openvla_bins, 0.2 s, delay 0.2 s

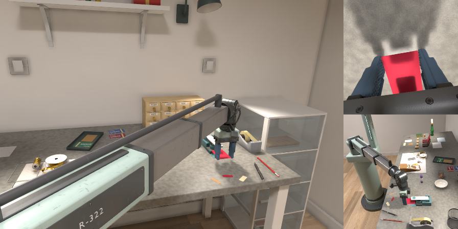R 228 178 1054, -3 95 30, -96 6 -26, 56. Camera 510, 3 -95 -30

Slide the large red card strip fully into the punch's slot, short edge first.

127 129 131 128 128 128 146
